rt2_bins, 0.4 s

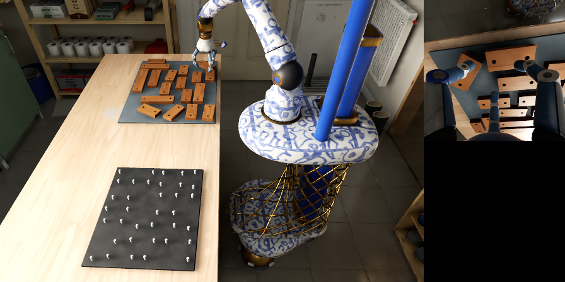R 365 -420 59, 0 -1 -100, 64 77 -1, 80, tips 0 -48 147, 41 24 147, -41 24 147. Base. Camera 331 968 822, 1 -73 -68, -100 0 -1

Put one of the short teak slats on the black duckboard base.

0 128 128 128 128 128 128 112 128 128 128 128 128 128 128 128 128 151 86 124
